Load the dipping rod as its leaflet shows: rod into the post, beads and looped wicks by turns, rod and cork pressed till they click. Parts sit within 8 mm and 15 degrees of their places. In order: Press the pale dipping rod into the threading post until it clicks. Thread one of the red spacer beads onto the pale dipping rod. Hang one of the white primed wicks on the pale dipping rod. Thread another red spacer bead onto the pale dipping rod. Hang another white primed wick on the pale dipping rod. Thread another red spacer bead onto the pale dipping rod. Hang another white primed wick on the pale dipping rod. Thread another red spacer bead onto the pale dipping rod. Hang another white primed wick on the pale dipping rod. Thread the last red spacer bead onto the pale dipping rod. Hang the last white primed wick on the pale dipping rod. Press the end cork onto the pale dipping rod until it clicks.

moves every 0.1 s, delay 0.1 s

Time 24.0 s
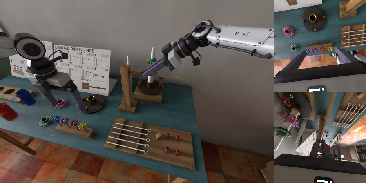C543 R507579358431571516477500403015e586523279 L425601326500600500598500479128e379510271

R495500501
hold
hold
hold
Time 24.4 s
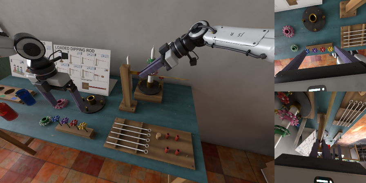C543 R505579358430570516477500403023e584523280 L424601326500600500598500479128e379510271

hold
hold
hold
hold
R501489498
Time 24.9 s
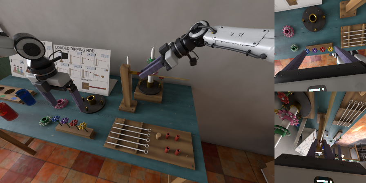C543 R505579358430570516477500403026e584523280 L424601326500600500598500479128e379510271

R502480494
R498481481
R494488466
R490498457
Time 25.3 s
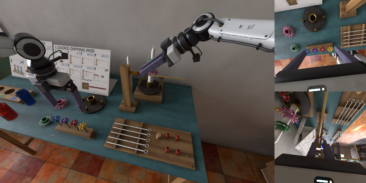C543 R505573354431570516477500403026e588518277 L425601326500600500598500479128e379510271

R488508453500499500488
R487518455
R489527460
R492538470499500499500
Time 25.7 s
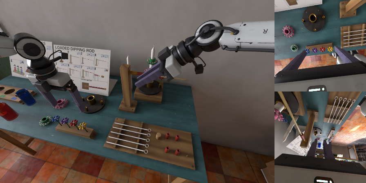C543 R500575335431570516478501403020e597511270 L424601326500600500598500479128e379510271

R495545481
R497549489
R498551494
R499552496
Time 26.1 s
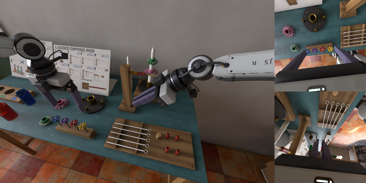C543 R498594325431571516477500403014e598516271 L425601326500600500598500479128e379510271

R500551496
R500547497
R500543498
R500534499
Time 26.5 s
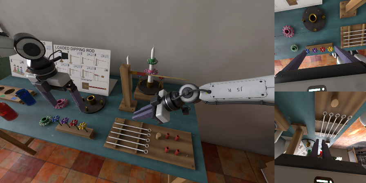C543 R497616323431571516478500403014e596529276 L424601326500600500598500479128e379510271

R500525500
R500516500
R500510500
hold
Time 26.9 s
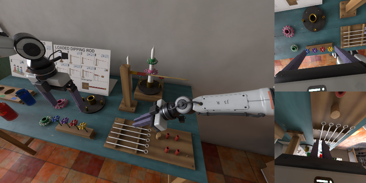C543 R497628323431571516478500403014e595538277 L424601326500600500598500479128e379510271

R500501500
R500500500
hold
hold
R500509500
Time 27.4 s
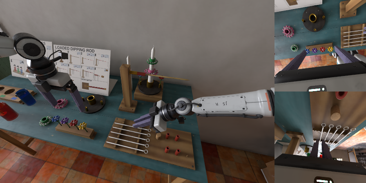C543 R497629323431571516478500403014e594539277 L424601326500600500598500479128e379510271

R500518500
R500519500
R500515500
R500509500
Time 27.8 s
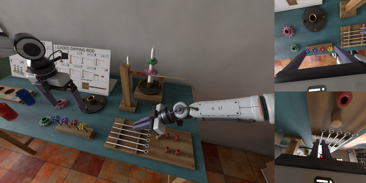C543 R497636323431571516478500403014e594544278 L424601326500600500598500479128e379510271

hold
hold
R500499500500500500486
hold
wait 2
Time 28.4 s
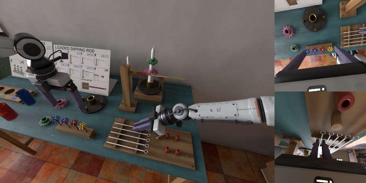C543 R497637323431571516478500403014e593545278 L425601326500600500598500479128e379510271

hold
hold
hold
hold
R502490500
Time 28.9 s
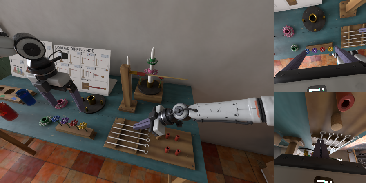C543 R497637323431571516478500403003e593545278 L424601326500600500598500479128e379510271

R503478499501499500500
R507468499504495499500
R512463498510489498500
R520464499520479496500
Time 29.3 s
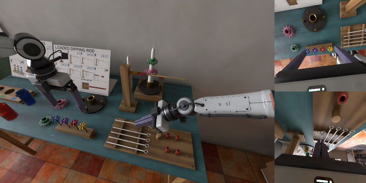C543 R500627323431571516483505402003e596539277 L425601326500600500598500479128e379510271

R526470498528471493500
R531478498532467492500
R534483499533466493500
R536487499533465493500
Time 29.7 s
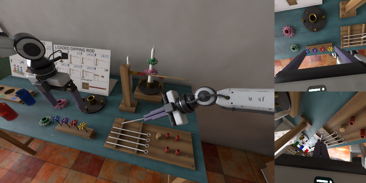C543 R512615322431571516527546415003e608534268 L425601326500600500598500479128e379510271

R536488498533465492500
R535488498534465492500
R535488498534465492500 L500500500
R536488499533465492500
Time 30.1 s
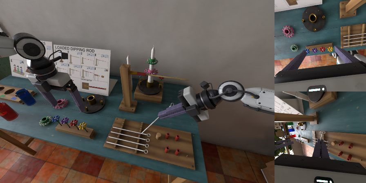C543 R528609322431571516566570473003e620541256 L425601326500600500598500479128e379510271

R536488499533465492500
R536488499534465492500
R536488501534465493500
R535488505533465493500
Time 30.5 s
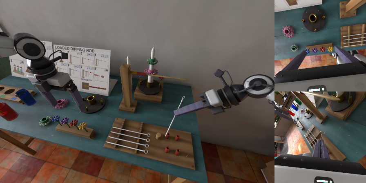C543 R544603321431571516569557545003e626545246 L425601326500600500598500479128e379510271

R534488510533465492500
R530490519533466492500
R526492528530470493500e491502517
R519494536521479495500e485498527
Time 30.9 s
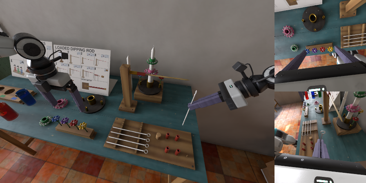C543 R558599328431570516536516592003e627548244 L425601326500600500598500479128e379510271

R512496539511489497500e480498532
R503498533e480501528
R498498525502500499500
R496500515
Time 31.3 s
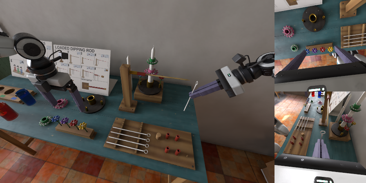C543 R562597342430570515522501598003e619548256 L425601326500600500598500479128e379510271

R495500508
hold
R498500501
hold
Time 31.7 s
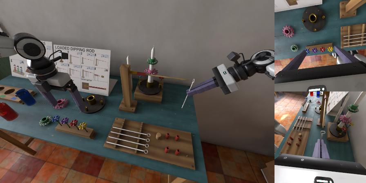C543 R561597345431571516522500597003e616548260 L425601326500600500598500479128e379510271

hold
hold
R496500500
R491499501
R489500502
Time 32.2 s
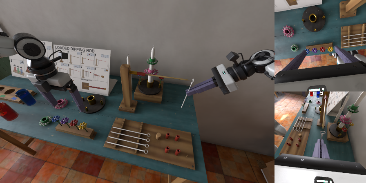C543 R560597346431571516523500597003e616548260 L425601326500600500598500479128e379510271

R489500502
R489500502
R487500503
R486500504
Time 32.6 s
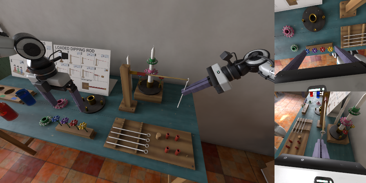C543 R554597346431571516523500597003e615548262 L425601326500600500598500479128e379510271

R486501503
R489501502
R492501502500500500529
hold
